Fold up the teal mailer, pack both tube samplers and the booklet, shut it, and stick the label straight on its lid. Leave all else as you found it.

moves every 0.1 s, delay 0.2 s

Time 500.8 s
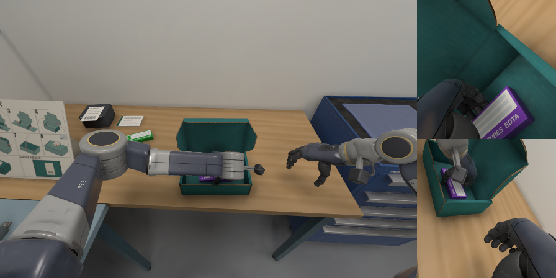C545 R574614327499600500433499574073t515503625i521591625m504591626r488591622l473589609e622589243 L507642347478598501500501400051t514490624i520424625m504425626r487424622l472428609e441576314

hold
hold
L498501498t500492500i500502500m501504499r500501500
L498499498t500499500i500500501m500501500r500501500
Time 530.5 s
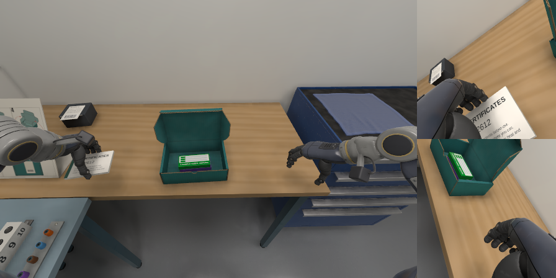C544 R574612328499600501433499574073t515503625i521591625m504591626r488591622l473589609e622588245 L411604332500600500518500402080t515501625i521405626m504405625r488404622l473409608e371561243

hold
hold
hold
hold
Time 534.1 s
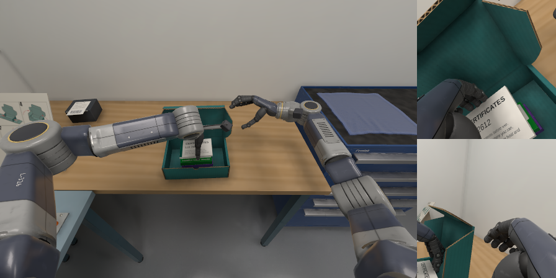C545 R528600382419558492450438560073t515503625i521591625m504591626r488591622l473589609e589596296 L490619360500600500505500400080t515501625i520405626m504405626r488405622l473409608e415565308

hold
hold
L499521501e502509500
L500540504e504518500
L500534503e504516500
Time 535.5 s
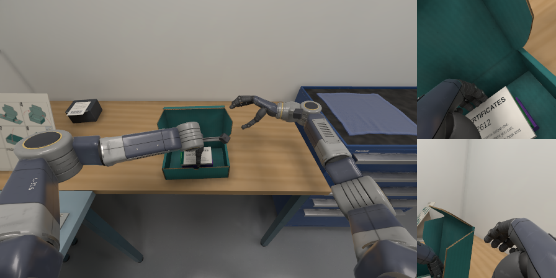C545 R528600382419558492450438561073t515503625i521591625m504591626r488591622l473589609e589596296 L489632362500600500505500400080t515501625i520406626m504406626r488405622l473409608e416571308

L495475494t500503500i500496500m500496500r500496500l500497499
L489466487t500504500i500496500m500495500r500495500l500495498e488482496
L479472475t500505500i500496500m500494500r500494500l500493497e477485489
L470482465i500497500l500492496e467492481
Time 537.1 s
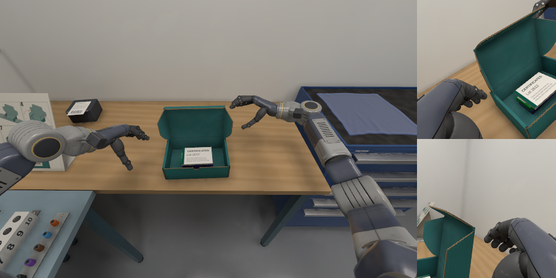C545 R529600382419558492450438560073t515503625i521591625m504591626r488591622l473589609e589596297 L442601341535593510477519405096t515509624i521398626m504397626r488397622l472400605e374574247

L493496521506513487500
L500498527506513487500l500498499e514524531
L507501532506512488500e515516539
L512503536506511488500e519514544
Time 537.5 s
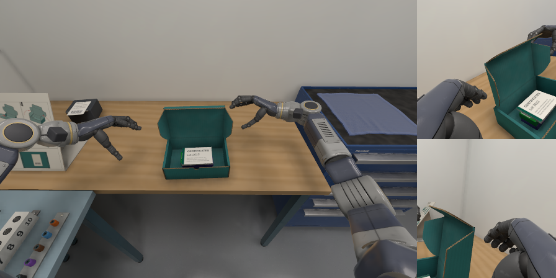C545 R529600382419558492450438560073t515503625i521591625m504591626r488591622l473589609e589596297 L435597349557582509464535414096t515509624i521398626m504397626r488397622l472400605e380591253

L515505539507511488500e524512548
L517506540507511488500e527506551
L516505539506511488500
L515504537505510489500
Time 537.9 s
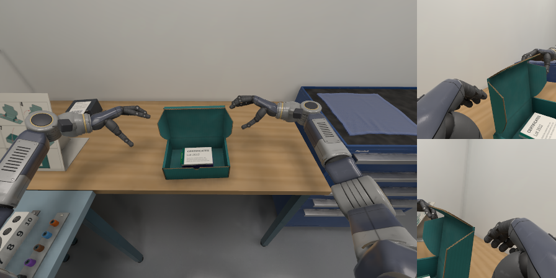C545 R529600382419558492450438561073t515503625i521591625m504591626r488591622l473589609e589596296 L441599366573569505457550425096t515508624i521398626m504397626r488397622l472398604e389595273

L511503524504506493500
L505502509502502497500
hold
hold
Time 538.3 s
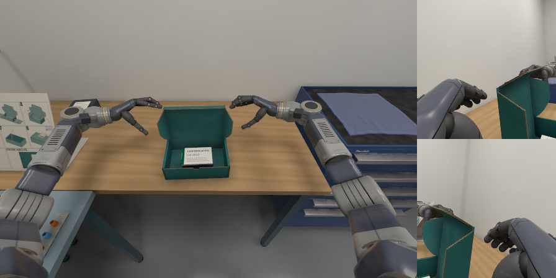C545 R529600382419558492450438561073t515503625i521591625m504591626r488591622l473589609e589596296 L447600378581558499456561434096t515508624i521398626m504397626r488397622l472398604e399593287

hold
hold
hold
hold
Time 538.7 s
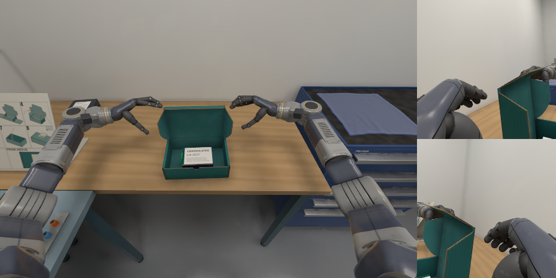C545 R529600382419558492450438561073t515503625i521591625m504591626r488591622l473589609e589596296 L447600379582557499456561434096t515508624i521398626m504397626r488397622l472398604e399593288

hold
R486499497499500500500 L514500497t500494500i500503500m500505500r500505500l500504502
R472500496 L528500497t500489500i500509500m500511500r500511500l500509504
R468500495e494505501 L532499497m500511500r500511500e505505500
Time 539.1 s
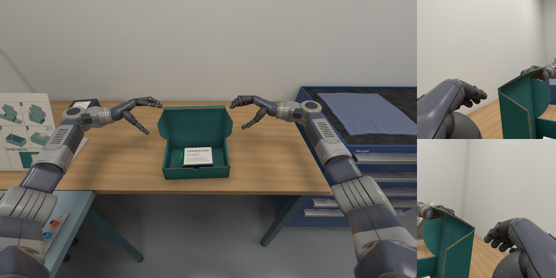C545 R526600382419558492450439561073t515503625i521591625m504591626r488591622l473589609e589597296 L449600378582558499456561434093t515507624i521400626m504398626r488398622l472399604e399594287

R472499495e495503500 L529499496t500496500i500506499m500504500r500504500l500501501
R478499493 L523499495t500498500i500500499m500502500r500502500l500501501
R483500492501500500500 L518499494501500500500t500497501i500498500
R491501487507501501500 L511501488507500501500t500491500i500501500m500502499
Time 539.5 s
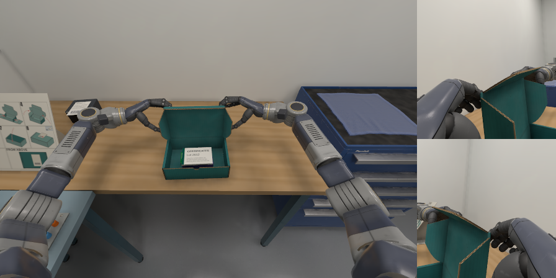C545 R515600380419558491450439561073t515503625i521591625m504591626r488591622l473589609e587598296 L460600378582558499456561434076t515499624i521408626m504408626r488408622l472405607e400597287

R497502481514501501500 L505502481514500501500t501487500i500503500m500502499r500504500l500503501
R500503479517500501500 L502503479517500500500t501492500i500502500m500501500
R501504480517500501500t501500499 L501504481518500500500t501494500i500503500m500502500r500504500l500503501
R501506482517500501500e499518483 L501505483518500501500t500495500i501504500m500503500r500504500l500502500e504518483
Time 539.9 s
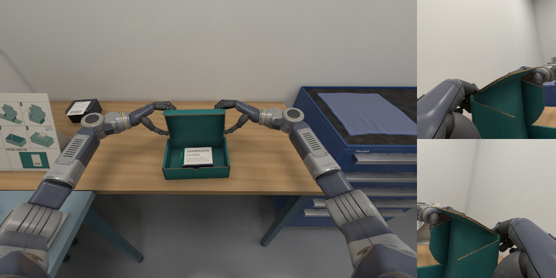C545 R512601375419558500451431553073t514503625i521591625m504591626r488591622l473589609e587604291 L464601372581558507455569443067t515491625i520409626m504410625r488410622l472410609e401602282

R501507483517500501500 L502507483517500501500t499496500i501503500e505517483
R501508484517500501500t501500500i500499500 L502508483517500500500t499498500m500502500r500503500l500501499e508518484
R501509484517499501500 L501509484517500500500t499499500l499499499
R500510484517499501500 L501510484517501501500t499500500i501501500l499498498
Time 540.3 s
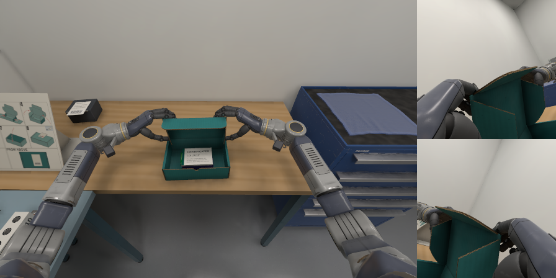C545 R512604367418554517452418530074t515503624i521591625m504591626r488591622l473589609e586615281 L465604365580554525455582466063t515489625i521410625m504413625r488415622l473417611e403613272

R500511486517500501500 L501511485517501501500
R500512487518500501500t500501501 L501513486518500501500t499501500m500499500
R501512488516500501500 L501512488517500501500
R500507492510500500500 L501507493510500501500l500499500
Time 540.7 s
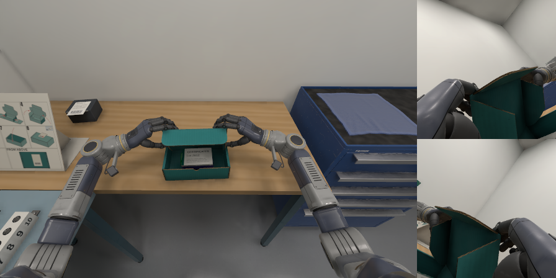C545 R512608362417547531453412507073t516503624i521591625m504591626r488591622l473589609e581622274 L465609360580547538454588488064t515490625i521409625m504413625r488416622l473415609e409620265

R500502497 Li500501500
L501500499
L501500499
hold
hold
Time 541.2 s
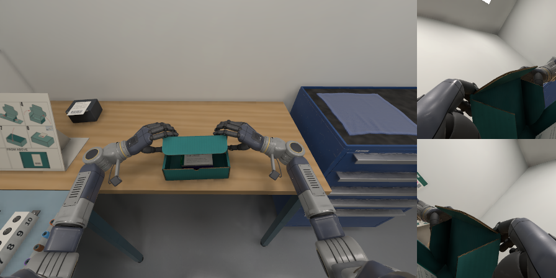C545 R512610360417544535453412500073t515503625i521591625m504591626r488591622l473589609e580624272 L465611358579544542453588496065t515491625i521409625m504413625r488416622l472414609e411622264

hold
R500500500
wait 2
Rt500500499
hold
R507494498t500498500i500491500m500492500r500492500l499494500 L499501498i500501500
R520482496499502500500i500487500m500488499r500488500l499491500e511496496 L496502496500501500500i500501500
R523476493497506499500m500488499r500488500e513499488 L496502495t500502500i500499500m500498500r500498500l500498500
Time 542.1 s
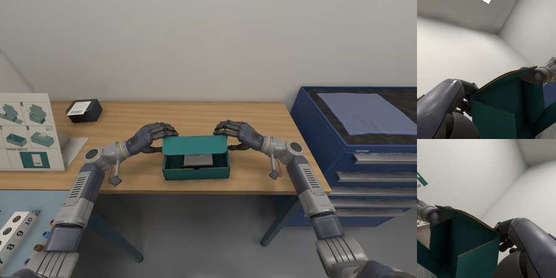C545 R512610361417544534453412500073t515503624i521591625m504591626r488591622l473589609e580624272 L465611358579544542453588496065t514491625i521409625m504413625r488416622l472414609e411622264

R513480488495511498500t500518500i500497500m500500499r500497500l500501499e507506479 L498500496t500503500i500498500m500497500r500497500l501499500
R504484485493514497500t501533496i500492499m500499499r499500500l500502500 Lt500505500i500496500m500495500r500495500l500496500
R501484485493516497500t500504499i500499500m500498500r500499500l500499500 Lt501511500i501493500m500492500r500488500l500493498
R501484486493516497500t500499500m500496501 L500501499t501514499i501494501m500492500r500488500l500492497
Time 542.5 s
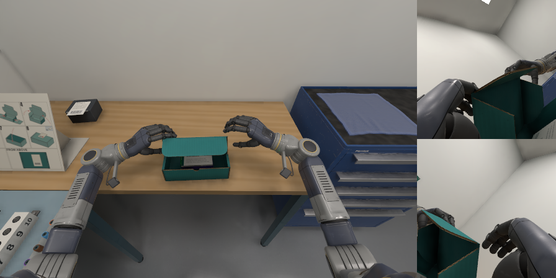C545 R520602357423548541451413511054t515510625i521579625m504581625r488580622l472582609e583625263 L463611357579545541453588496069t514492625i520406625m504410625r488414622l473413609e410622263

R502485486493515498500 L500503499t502513499i501496501l500492497
R502485486493515498500 L500505499t501509499i501498500l499493497
R501485487492516497500 L500506500t501505499
R499486488492516497500 L500508501t501502500i500501500m500501500r500502500l499499500
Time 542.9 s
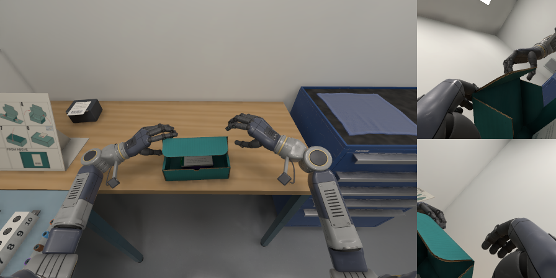C545 R521596352436557552453418532047t515516624i521577625m504578625r488578622l472580609e582628255 L463612357580544541453588496093t515506624i522396625m504402625r488402622l473405607e411623263

R496487489492516497500 L500509501t501491501i499505501m500503500r500503500
R491489492492516497500 L501508501t501481501i499509502m500506500e499499500
R487492494493516497500 Lt501476500i499511502m500507500
R482494495493516497500 Lt500484500i500505501m500504500
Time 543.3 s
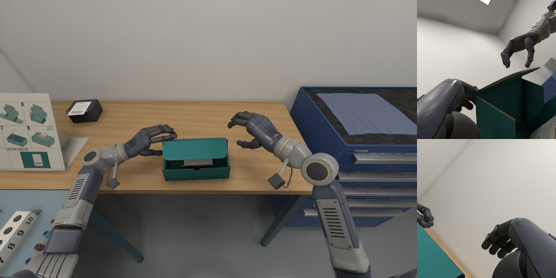C545 R521590348453566559459425551046t515516624i521577625m504577625r488578622l472580609e581629256 L463614357579545541452588496080t515498626i521402627m504404625r488404622l472403606e411622264

R477495496492516497500 L501500498t500495499i501500499m500503500r500504500l501503501
R473496499493517497500 Lt500506499i501497498r500505500l501504502
R469498501493517497500e480483552 Lt500509499i501495498
R466502501493517497500e474481552 Li501498498m500502500r500505500l500505502
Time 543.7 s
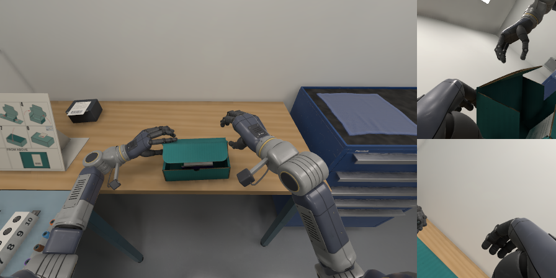C545 R512588346470575560470433568046t515516624i521577625m504577625r488578622l472580609e575627270 L463615357579545541453588496058t515484626i520411628m504409625r488406622l472405607e410622263

R466506499493516497500e466481544 Lm500502500r500505500
R465512497493516497500e461483534 Lt500503499i500499499
R464518496493516497500e458485525 L501499498l500502500
R472523499492512498500e467490514 Lm500501500r500501500
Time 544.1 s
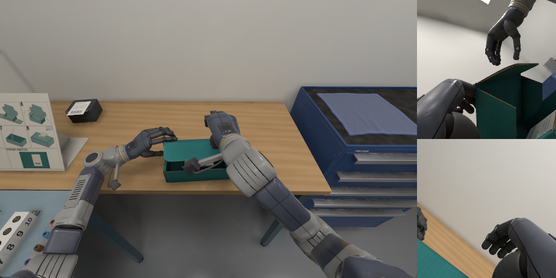C545 R500590346486581557484441579046t515516624i521577625m504577625r488578622l472580609e565620285 L463615357580545541453588496067t515491625i521408626m504411625r488412622l472410609e411622263

R487527507489506499500e485497505 Li500501500m500502500r500502500l500502500
R499525513486501499500
R502519513485499499500 Lt500510500i500496500m500489500r500487500l500489496
R501512511487500500500 Lt501510500i500496500m500490500r500488500l500492498
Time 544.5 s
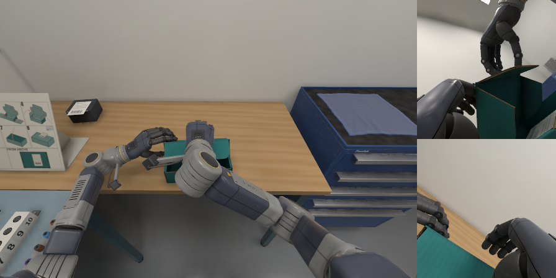C545 R489601347498590545497455589046t515516624i521577625m504577625r488578622l472580609e552615293 L464615357580544541453588496068t515494624i521407626m504413625r488414622l473413609e411623263

R500510509490500500500t499500500 Lt501513500i500495500m500490500r500489499l500493498
R500508506494500500500 Lt501514499l500497499
R501504503 L501502500500500500500t501515498m500498500r500498500l500497499
Rt500502500 Lt501517496
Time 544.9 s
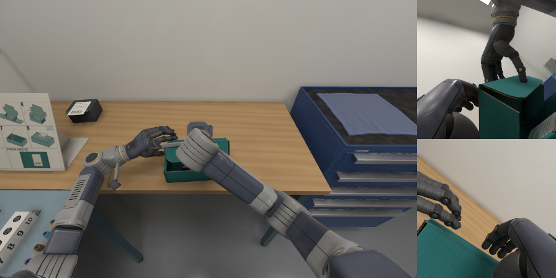C545 R489606351499596529496471596047t515515624i521577625m504577625r488578622l472580609e550613295 L464614357580544541453588496078t514496626i521403626m504403625r488403622l472404607e411623263

L500503500t502518495
Rt500503500 Lt502519495
R503503498503499500500t500501500i500495500m500495500r500495500l500495500 Lt502520495
R505506492507497500500t500500501 Lt502521495
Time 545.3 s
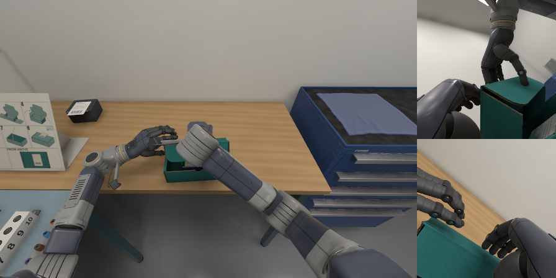C545 R489607352499596527497473596048t515515624i521577625m504577625r488578622l472580609e550613296 L464614357580544541453588497081t514498626i521401626m504401625r488401622l472402606e411623263

R505508489511496500500t499500500i500495500m500495500r500495500l500495500 Lt502522494
R503508492513498500500t500501500i500501500m500499500r500494500l501495500 Lt502523493
R502509495514500501500t499509499i500497500m500498499 Lt502524493
R501510495514500501500t499510499 Lt503525492
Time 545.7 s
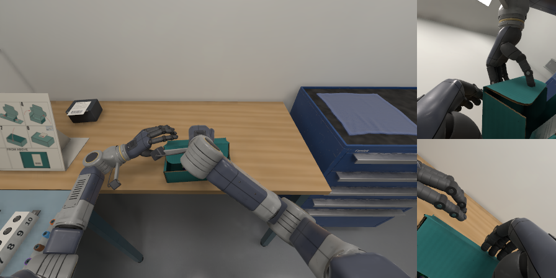C545 R490609350497594535493465594045t516514625i521574625m504574626r488573622l472575609e553618291 L464613357580543541454589497083t515499626i521401626m504401625r488401622l472402606e411623263

R501511495513500501500t499509499i500496499m500498499l500498500 Lt503525492
R501513494513500501500i500496499m500496499r500497499l500498500e513515471 Lt503526492
R501515494513500501500l500498500e512515468 Lt504525492
R501515494513500501500m500497500e510516465 Lt504524493
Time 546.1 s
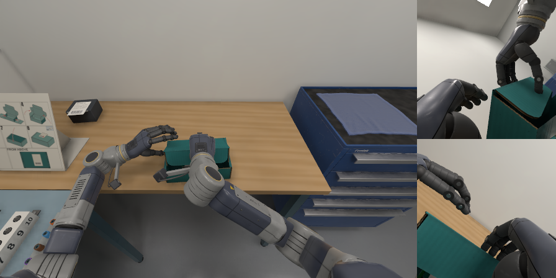C545 R490612348496585552494448585040t516517624i521572625m504573625r488570622l473571609e558625281 L464613357580543541454589497084t514501625i521401626m504401625r488401622l472402606e410623264

R500512494510500501500 Lt504523492
R500506497t499507499
R500502499502500500500 Lt505523493
Lt506522493
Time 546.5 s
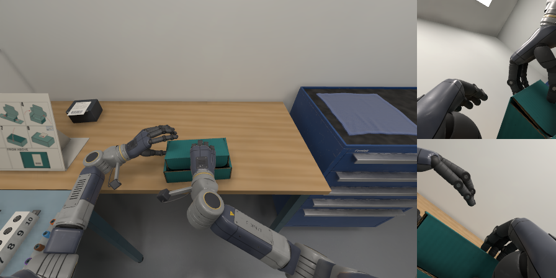C545 R490618347495575566495434575039t516518624i521572625m504572625r488570621l473569609e561631268 L464613357580543541454589497084t514500626i521401626m504401625r488401622l472402606e410623264

hold
Lt507521494
Lt505520494
Lt505519495
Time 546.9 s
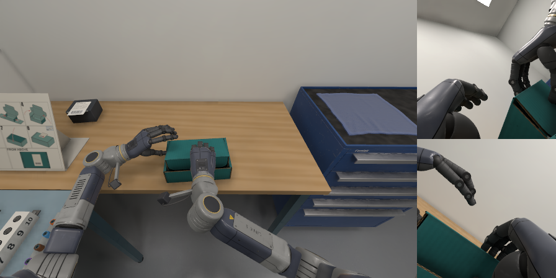C545 R490618346495574568495432573039t516518624i521572625m504572625r488570621l473569609e562631267 L464613357580543541454589497084t515500625i521401626m504401625r488401622l472402606e410622264

R501500499496500500500t500503500i500498500m500499500r500499500 L493500499t501499499i500507500m500508500r500508500l500508503
R501501497489500500500t500499500i500499500m500499500r500499500 L483492498t500493500i500511500m500512500r500512500l500511503
R500503495485500499500t500498500i500502500m500502500r500502500l500502500 L474487498t499491500i500510500m500512500r500511500l500512502
R500506493484500499500t500498500i500503500m500503500r500503500l500503500 L471486497t499489500i500509499m500512500r500512500l499510500
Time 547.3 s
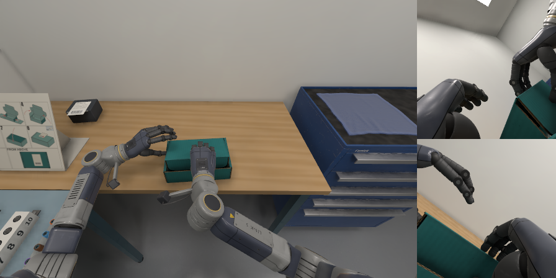C545 R490619346496579562495438578041t516516624i521572625m504572625r488570622l473569609e561630269 L460612357580544541453588496076t516499624i521408626m504408625r488408622l473411609e409622263

R501508492485499499500t500499500i500504500m500503500r500504500l500505500 L477491497t500490500i500510500m500512500r500512500
R501509492486499499500t500497500i500505500m500505500r500509500l500509500 L489496497t500491500i500511500m500512500r500512500l500509499
R501510493490500499500t500498500i500505500m500504499l500511500 Lt500490500i500512500m500511500r500511500l500504500
R501512495494500500500t499499500i500504500l500508500 Lt500491500i500505500m500505500r500505500l500505500
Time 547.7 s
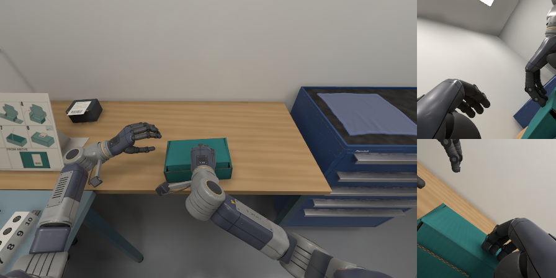C545 R491622342497590542493457590050t516514624i521577625m504580626r488575622l473575609e559628275 L451609356580544541453588496049t515486625i521421626m504423625r488423622l472423609e407620263

R501511497t499500500m501500499r500502500 Lt500497500i500506500m500503500r500503500
R501508498 Lt500496500r500501500
R501505498i500499500m501497500 Lt500494498i500505499m500503499
R501503499 Lt500498500i500501500m500501500
